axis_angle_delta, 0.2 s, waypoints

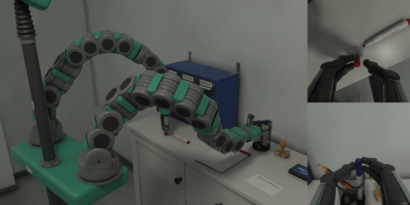R 716 -574 139, 99 -11 -1, -11 -99 2, 10, tips 0 -14 145, 12 13 146, -12 13 146. L 537 -123 40, 0 -1 -100, -64 -77 0, 19, tips 0 19 145, 12 -17 147, -12 -17 147. Camera -593 -1223 820, 64 67 -37, 71 -70 -5

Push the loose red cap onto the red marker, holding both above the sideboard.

right position: -0.1 0.1 -0.9; rotation: -0.03 0.53 -0.84 0.1; gripper: 0.0; thumb: 0.0 1.1 -0.5; index: 0.0 -0.9 -0.3; middle: 0.0 -0.9 -0.3
left position: 0.0 0.0 0.0; rotation: 0.44 0.56 0.70 0.8; gripper: 1.1; thumb: 0.0 -0.4 0.0; index: 0.0 0.5 0.0; middle: 0.0 0.5 0.0
